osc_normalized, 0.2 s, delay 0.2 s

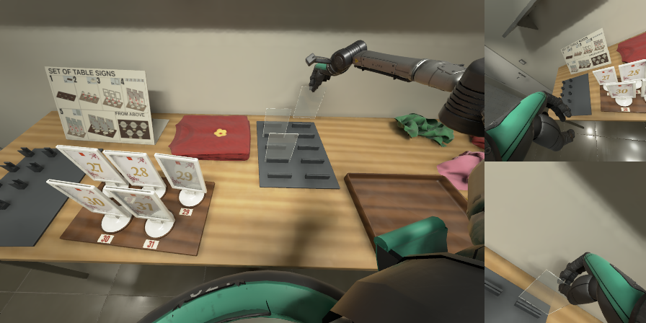R 669 -510 210, 19 -6 -98, 93 -30 20, 0, tips 15 43 123, 24 52 124, 6 51 125, -10 43 56, -22 42 51. L 243 472 452, -2 0 -100, -98 -21 2, 22, tips 15 -28 124, 24 -65 125, 6 -65 125, -10 -40 66, -21 -39 60. Base. Head -17 48. Camera 89 -23 559, 62 -19 -76, -29 -96 1

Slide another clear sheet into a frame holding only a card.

[-0.066, 0.165, 0.220, -0.011, -0.002, 0.017, 1.00, 0.000, 0.000, 0.000, 0.000, 0.000, 0.000, 0.000, 0.000, 0.000, 0.000, 0.000, 0.000, 0.000, 0.000, 0.000, 0.000, 0.000, 0.000, 0.000, 0.000, 0.000, 0.54, 0.000, 0.000, 0.000, 0.000, 0.000, 0.000, 0.000, 0.000, 0.000, 0.000, 0.000, 0.000, 0.000, 0.000, 0.000, 0.000, 0.000, 0.000, 0.000, 0.000]
